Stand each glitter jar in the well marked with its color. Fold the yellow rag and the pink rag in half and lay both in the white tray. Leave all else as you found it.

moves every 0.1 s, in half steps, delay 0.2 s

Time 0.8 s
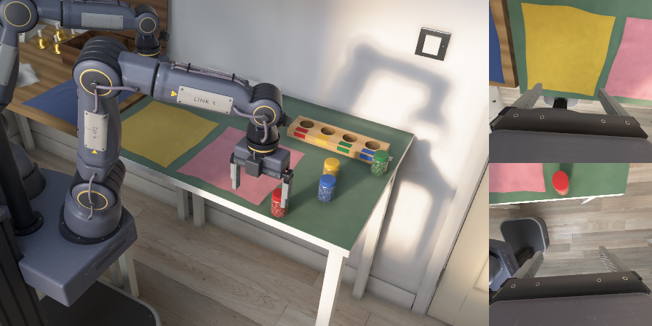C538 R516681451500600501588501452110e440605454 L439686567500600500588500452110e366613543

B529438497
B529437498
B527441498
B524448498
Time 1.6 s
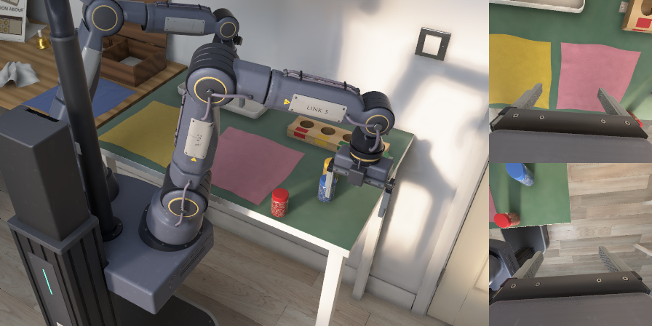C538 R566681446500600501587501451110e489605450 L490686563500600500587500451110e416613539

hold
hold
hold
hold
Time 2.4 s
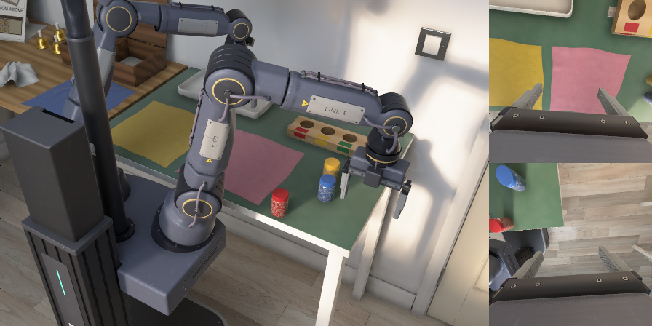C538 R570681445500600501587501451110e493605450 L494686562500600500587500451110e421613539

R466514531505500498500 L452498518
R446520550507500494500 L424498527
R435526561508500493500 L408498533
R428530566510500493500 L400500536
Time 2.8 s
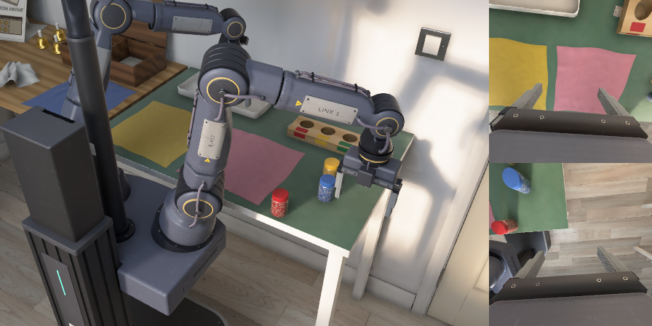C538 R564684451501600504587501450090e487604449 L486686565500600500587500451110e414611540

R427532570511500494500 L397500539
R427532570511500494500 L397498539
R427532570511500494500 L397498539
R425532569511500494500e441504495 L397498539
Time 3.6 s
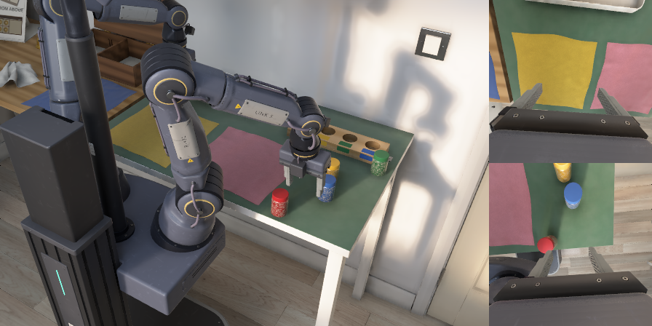C538 R535697480511598518587500450070e462605446 L445686581500600500587500451110e383606538

R465514533 L397498539
R482506516503500499500 L402498537
L410500534
L429500525
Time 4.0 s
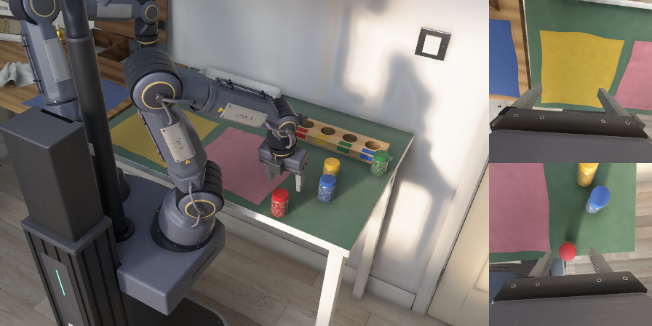C538 R527701488513597522586499450070e458606445 L423686589500600500587500451110e372606535

R501500498 L451498517
L476498509
hold
hold
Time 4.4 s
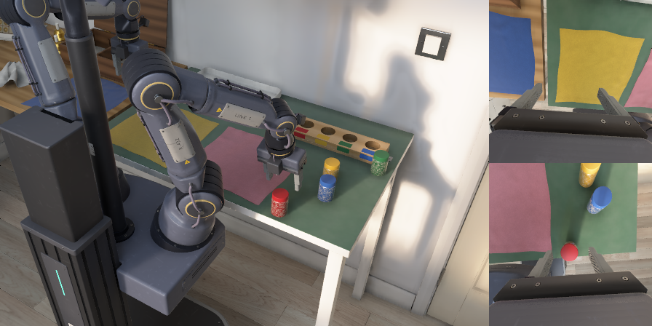C538 R527701488513597522587500450070e458606445 L412686594500600500587500451110e368607533

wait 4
L499498497
hold
hold
hold
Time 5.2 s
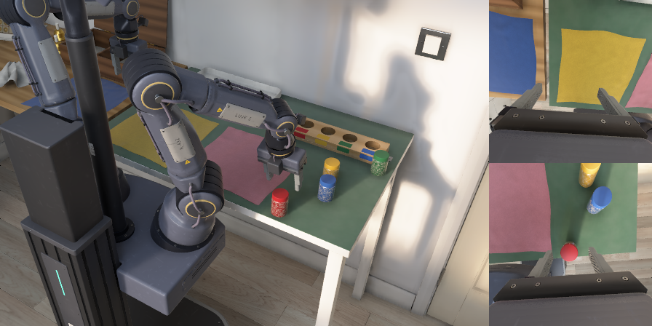C538 R527701488513597522587500450070e458606445 L412686594500600500587500451110e368607533

R496520500
R492542503
R494558504
R497564501
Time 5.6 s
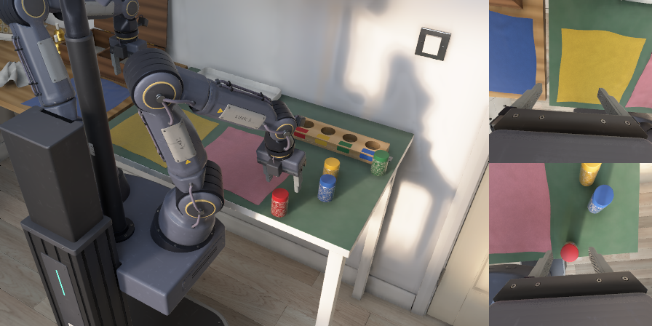C538 R526705488513597522587499450070e460606445 L412686594500600500587500451110e368607533

R498558499502498501500
R499542497
R498524499
hold
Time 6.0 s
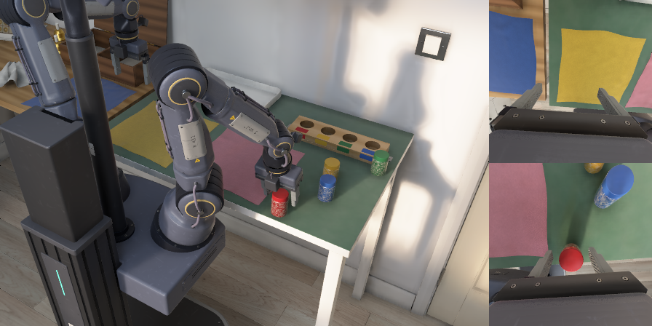C538 R526717488513597523587500451070e472604446 L412686594500600500587500451110e368607533

R500500500
R501498498500500500468
hold
hold
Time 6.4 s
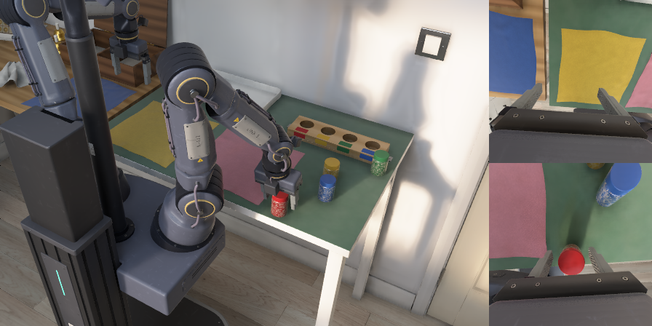C538 R526718488513597522587500451070e473604447 L412686594500600500587500451110e368607533

hold
hold
hold
hold
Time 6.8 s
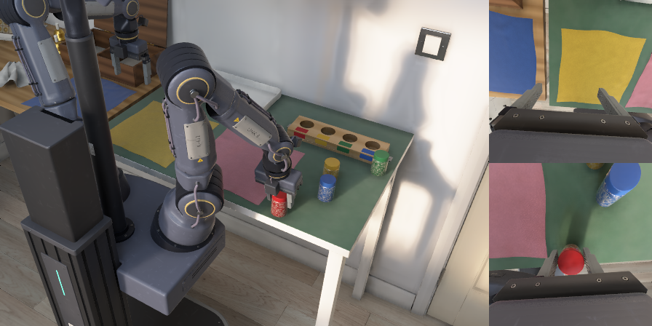C538 R526718488513597522587500451043e473604447 L412686594500600500587500451110e368607533

hold
R498496499500500500493
R498484499500500500504
R501466498
R501450498
R499442497e440506497
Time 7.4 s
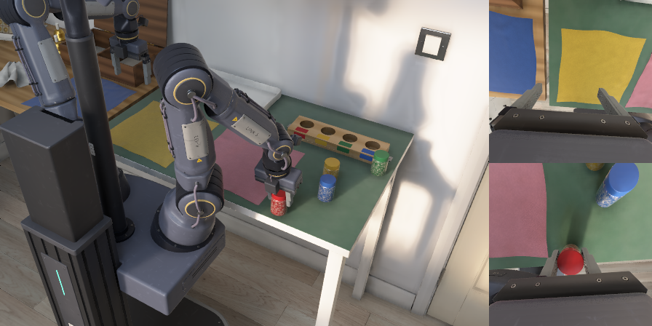C538 R526715488513597522587500451043e469604446 L412686594500600500587500451110e368607533

R498452499e452506500
R500464500500502500500e470506499
R500482500
R501492498
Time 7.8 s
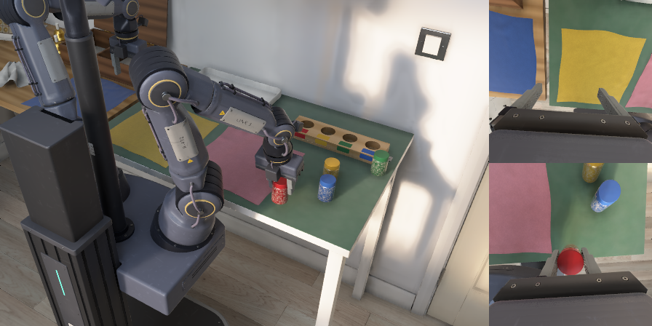C538 R526705488513597522587500450043e460606445 L412686594500600500587500451110e368607533

hold
hold
R506500520
R514500546
R522498573
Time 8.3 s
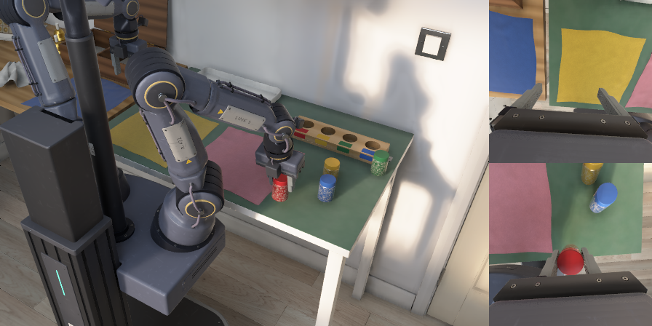C538 R526704490513597522587500450043e460606445 L412686593500600500587500451110e368607533

R527496591
R529496601
R532498604
R532498604
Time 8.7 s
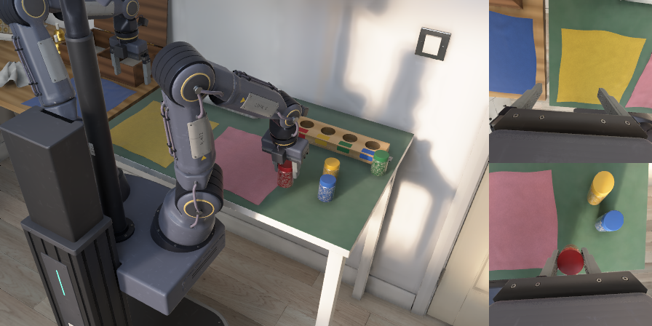C538 R532704507513597522587500450043e478604449 L412686594500600500587500451110e368607533

R532496604503500499500
R531494606
R531494606
R531496606
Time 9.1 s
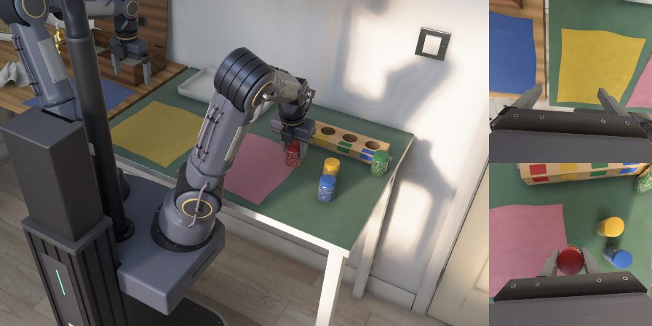C538 R538703529512597522587500450043e508610450 L413686594500600500587500451110e368607533

R531498606501500498500
R529496605e581558578
R530496604e564556582
R531496602e547552585
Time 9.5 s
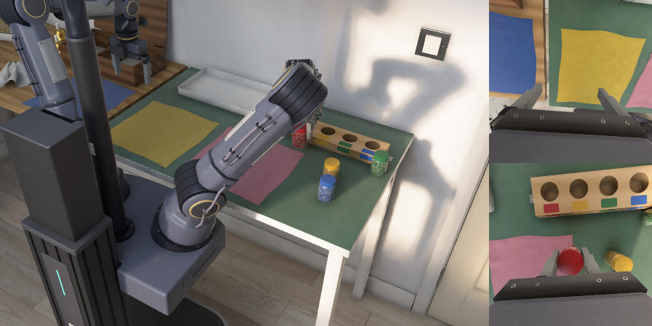C538 R545703551513597522587500450043e530623464 L413686594500600500587500451110e368607532

R529496601503500499500e533550587
R528496598e523548589
R527496591e514546585
R522496573e505538570
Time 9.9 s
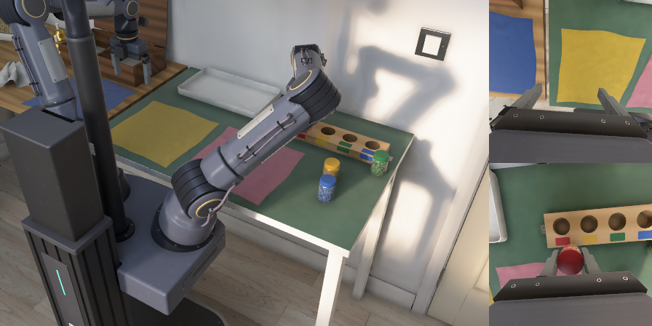C538 R551703572513597522587500450043e538634482 L413686594500600500587500451110e368607532

R515496549e502528549
R509496524
R502496505
hold
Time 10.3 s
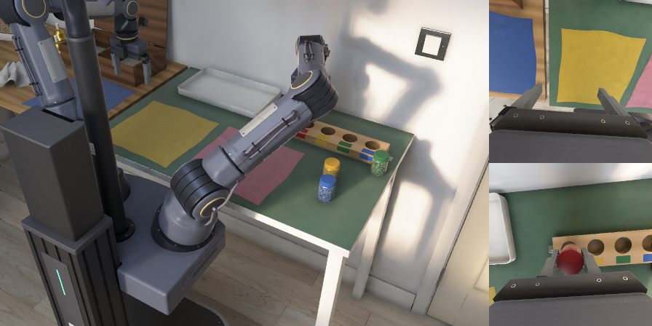C538 R555703584513597522587500450043e539640493 L413686594500600500587500451110e368607532

hold
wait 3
R497496497
hold
hold
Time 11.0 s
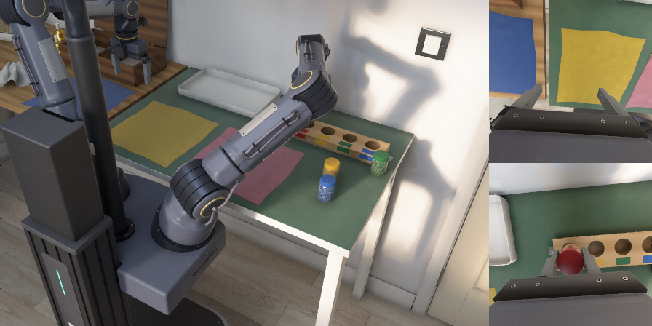C538 R554703584513597523587500451043e539639493 L412686594500600500587500451110e368607532

hold
R496514500
R491530500
R491536500
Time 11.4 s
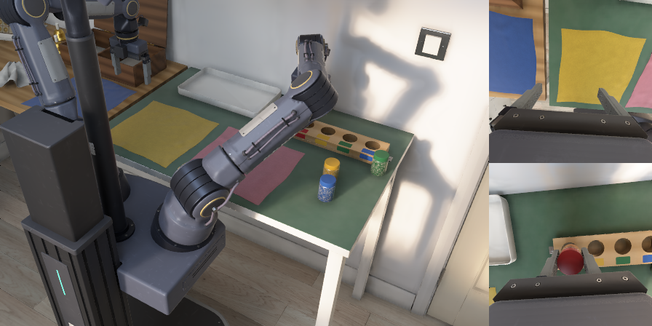C538 R554703584513597523587500451043e539639493 L412686594500600500587500451110e368607532

R496530500
R498530499
R499530497
R499528497
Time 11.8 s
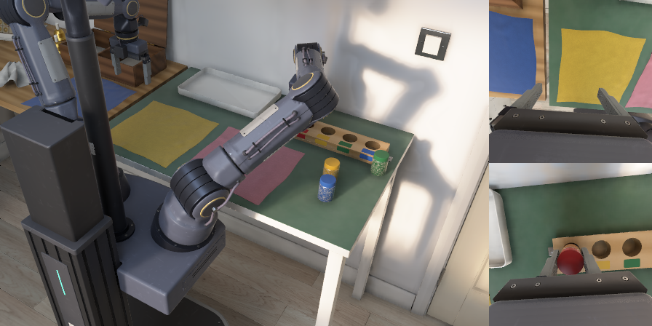C538 R553711584513597522587500451043e540641493 L412686594500600500587500451110e368607532

R498524499
R498514499
hold
hold
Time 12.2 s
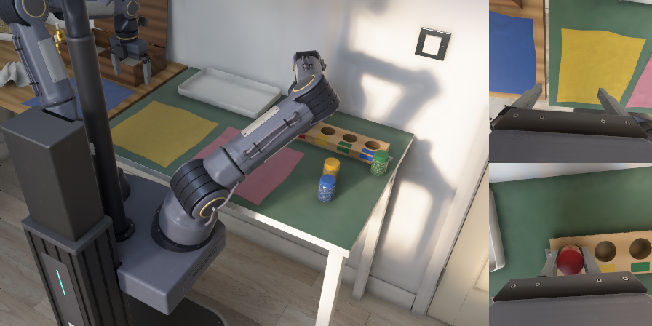C538 R553716584513597522587500450043e541643494 L413686594500600500587500451110e368607532

hold
R499498497500500500513
hold
hold
hold
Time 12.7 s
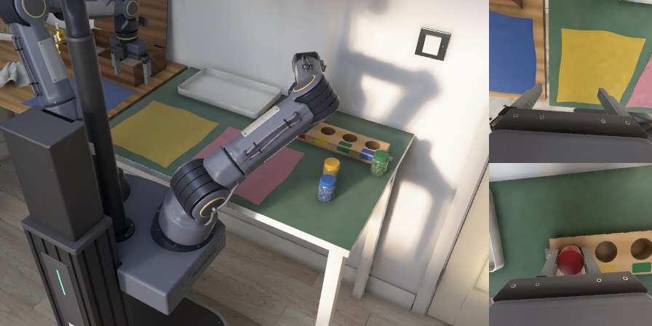C538 R553716584513597522587500450051e541643494 L412686594500600500587500451110e368607532

R500486500
R500464500
R500440491500502500514
R501424478500504500500e491474476
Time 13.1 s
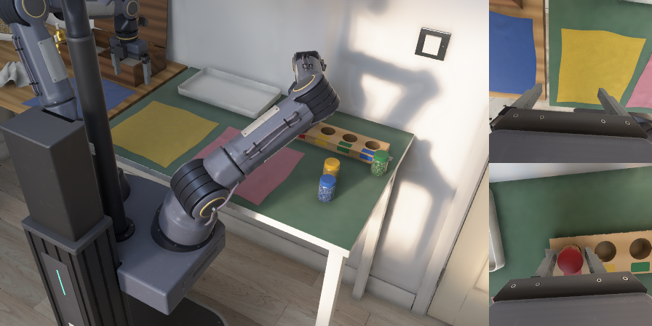C538 R553713584513597522587500450056e540642494 L413686594500600500587500451110e368607532

R508434453500508500500
R514460421500512500500
R517486398500516500500
R518498392500516500500
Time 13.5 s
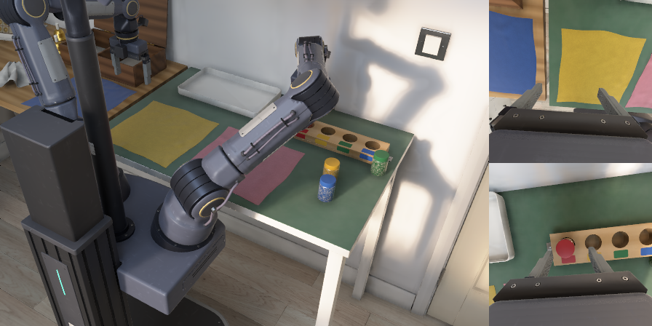C538 R555701575514597522584500446070e538635485 L412686594500600500587500451110e368607532

R521502391500518500500
R520502393500518500500e473464420
R518502392497518501500
R518504392497516501500
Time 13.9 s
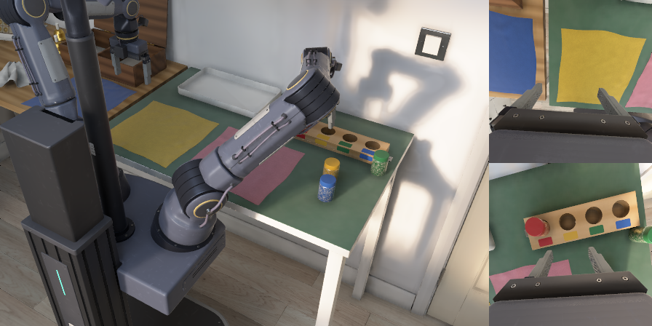C538 R559701553517596520577500436070e533625466 L413686594500600500587500451110e368607532

R519502395500516500500
R517502398500516500500
R514500410500514500500
R510500434500510500500
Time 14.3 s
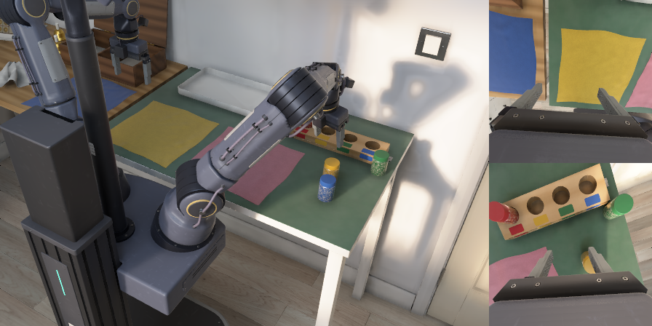C538 R563702531519596518568500427070e522617453 L413686594500600500587500451110e368607533

R506500463498506499500
R504500482
hold
R499498497
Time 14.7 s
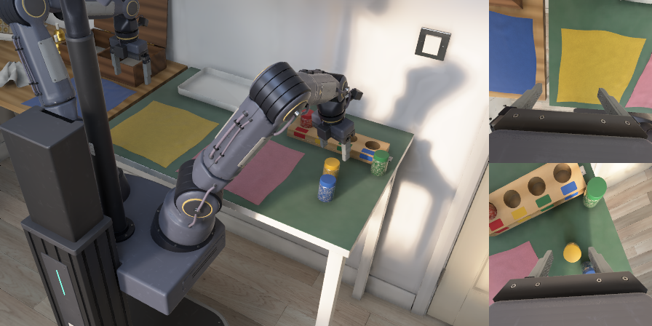C538 R565702522520597516565499424070e516614450 L413686594500600500587500451110e368607533

hold
R498510499
R498530499
R498550499
R498560499502500501500
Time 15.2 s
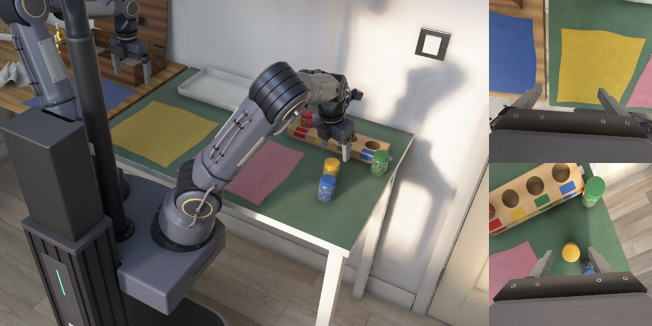C538 R565703522520597516564499424070e518615451 L412686594500600500587500451110e368607533

R498558499e536524503
R496548498
R498534499
R498514499
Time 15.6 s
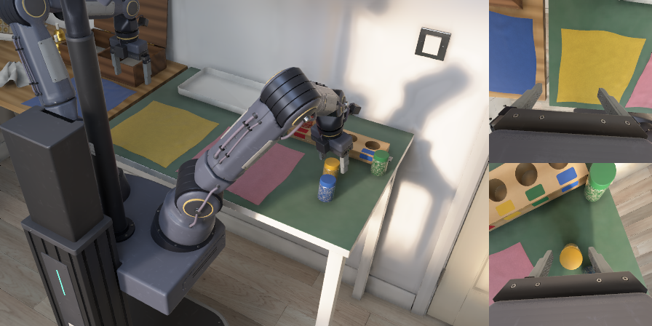C538 R565715522520597517564500423070e524619451 L413686594500600500587500451110e368607533

hold
hold
R499498497500500500468
hold
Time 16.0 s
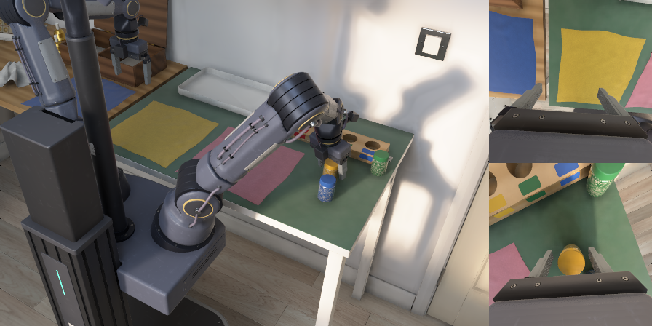C538 R565719522520597517564500424070e525620452 L413686594500600500587500451110e368607533

hold
hold
hold
hold
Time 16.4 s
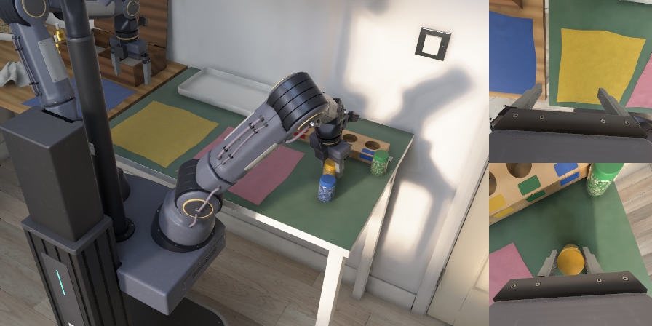C538 R565719522520597517564500424043e525620452 L413686594500600500587500451110e368607533

R498490499
R498474499500500500493
R500456500500500500504
R498442499
R498444499
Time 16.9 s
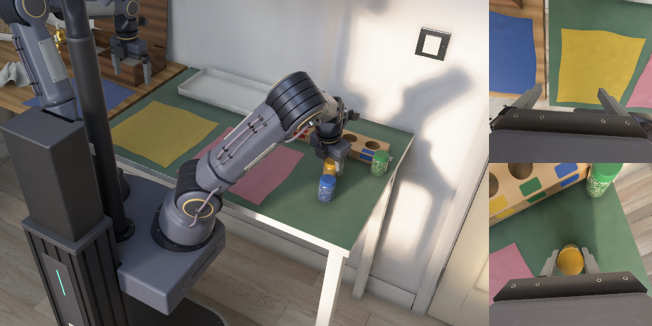C538 R565716522520597517564500424043e523618451 L413686594500600500587500451110e368607533

R498456499
R498472499
hold
hold
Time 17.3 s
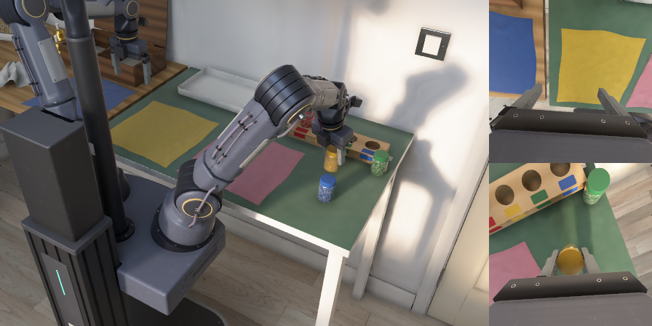C538 R565706522520597517565500424043e518615450 L413686594500600500587500451110e368607533

hold
hold
hold
R501496522
R504494550
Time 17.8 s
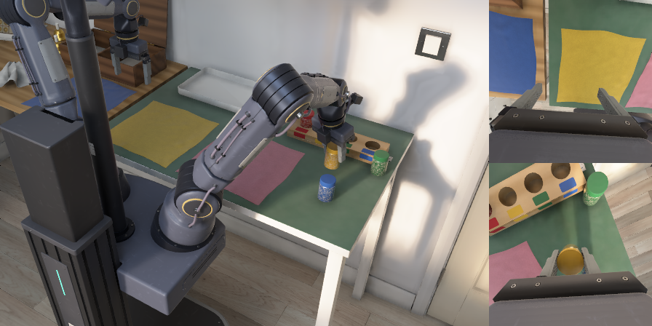C538 R565705522520597517565500424043e518615450 L413686594500600500587500451110e368607533

R508494580
R508494598e568546553
R508492609e568552568
R508492609
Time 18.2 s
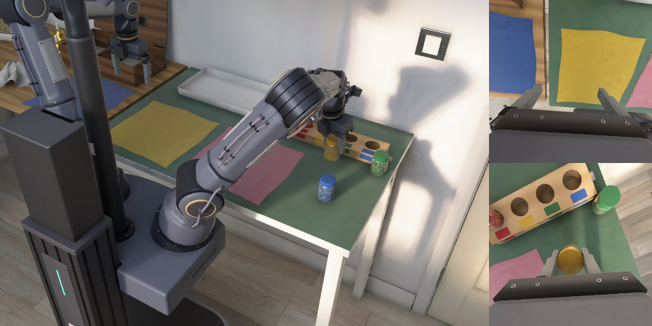C538 R566704537519597516565500424043e529622458 L413686594500600500587500451110e368607533

R510492610
R510494610
R508496609
R507502595
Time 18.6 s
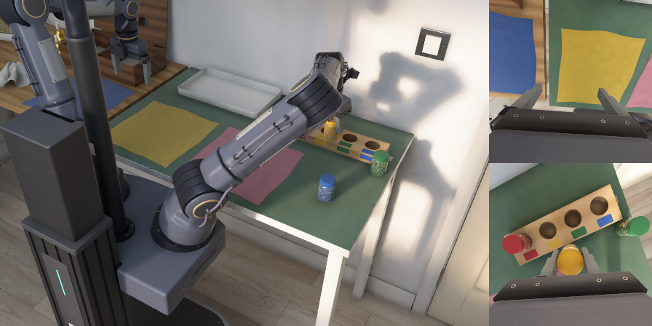C538 R568703560519597516565500424043e538632476 L413686594500600500587500451110e368607532

R504522563e514542561
R501542531
R501546507
R500540500
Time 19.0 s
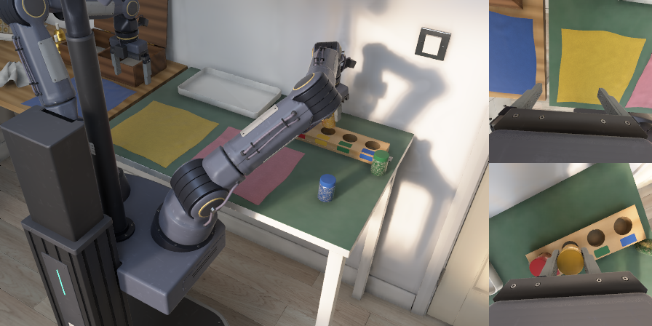C538 R569708574520597516565499424043e541640489 L413686594500600500587500451110e368607532

R499536497
R499530497
R499518497
hold
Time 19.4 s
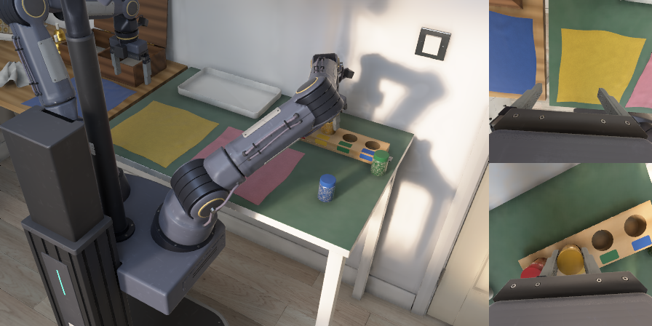C538 R570716575520597516565500424043e542642490 L413686594500600500587500451110e368607532

hold
R498498499
R498498499500500500513
hold
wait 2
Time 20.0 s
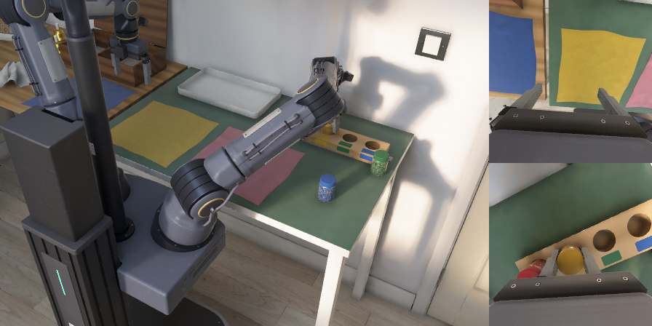C538 R570717575520597516565500424043e542643490 L413686594500600500587500451110e368607532

hold
hold
R498494499
R499476497
